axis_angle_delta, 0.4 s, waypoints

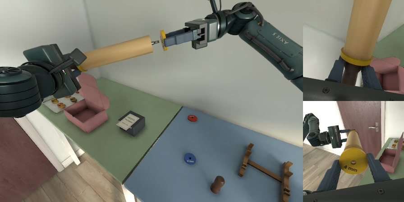R 507 -90 523, 0 97 -24, 100 0 0, 53. L 510 181 462, 99 -3 -10, -11 -23 -97, 32. Base. Head -6 34. Camera 118 -9 581, 82 -8 -57, -10 -100 0

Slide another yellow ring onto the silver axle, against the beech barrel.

right position: 0.0 1.0 -0.2; gripper: 4.3
left position: -0.1 0.0 0.1; rotation: -0.98 -0.18 0.00 1.1; gripper: 0.0
base: 0.0 0.0 0.0
